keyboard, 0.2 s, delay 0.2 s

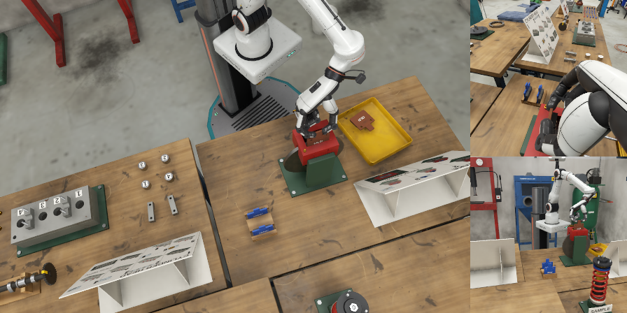R 125 1100 607, 12 86 -50, -98 0 -22, 8, tips 24 45 154, 26 85 157, 9 64 89, -14 61 80, -31 59 73. Camera 1440, -13 89 44, 99 14 0

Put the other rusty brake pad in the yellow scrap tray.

> d25 r19 w7 q1 x8
